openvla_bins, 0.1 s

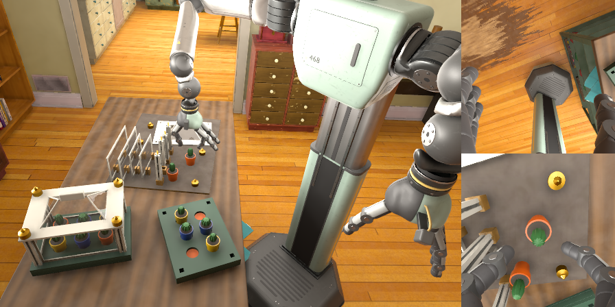R -153 -36 1239, -6 79 61, 99 13 -6, 53, tips 0 -37 145, 23 103 129, 0 34 147, -23 102 129. L 290 160 589, -6 79 62, -91 -30 29, 126, tips 0 76 145, 23 -74 147, 0 -74 147, -23 -74 147. Base. Camera 847, 6 -79 -61

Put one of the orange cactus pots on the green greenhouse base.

128 128 129 128 128 128 109 128 128 128 128 128 128 128 128 128 128 128 128 128 128 128 128 128 128 255 128 128 128 128 128 128 128 128 128 128 128 128 128 128 128
